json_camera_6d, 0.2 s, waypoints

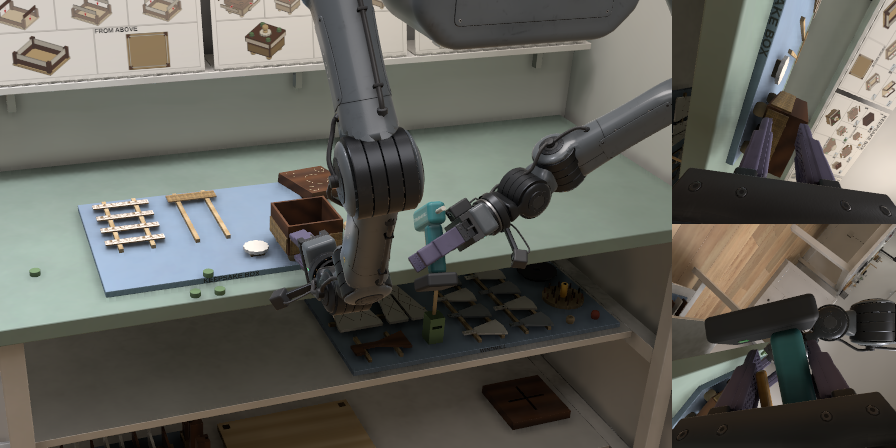R 140 56 1627, -83 51 -23, 15 -19 -97, 52. L -57 38 1693, -35 -28 89, -20 -91 -37, 29. Base. Camera 1630, 4 -90 -44
{"right": {"position": [0.140, 0.056, 1.627], "rotation": [0.542, 0.836, -0.081, 0.151, -0.192, -0.970], "gripper": 0.052}, "left": {"position": [-0.057, 0.038, 1.693], "rotation": [-0.915, 0.304, -0.265, -0.196, -0.910, -0.367], "gripper": 0.029}, "base": [0.000, 0.000, 0.000]}

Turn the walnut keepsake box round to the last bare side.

{"right": {"position": [0.139, 0.055, 1.627], "rotation": [0.539, 0.838, -0.084, 0.151, -0.195, -0.969], "gripper": 0.050}, "left": {"position": [-0.084, 0.011, 1.683], "rotation": [-0.746, 0.615, -0.254, -0.605, -0.786, -0.126], "gripper": 0.024}, "base": [0.000, 0.000, 0.000]}
